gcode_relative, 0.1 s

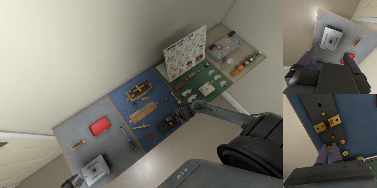R 181 -348 34, 0 0 -100, 98 -18 0, 18. L 221 324 219, 11 -9 -99, 99 14 10, 94. Base. Head -36 69. Camera 205 -33 956, 29 -22 -93, -59 -81 0

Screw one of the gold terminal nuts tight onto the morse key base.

T1 G91 G1 X0.0 Y0.0 Z0.0 A0.0 B0.0 C0.0 S8.5
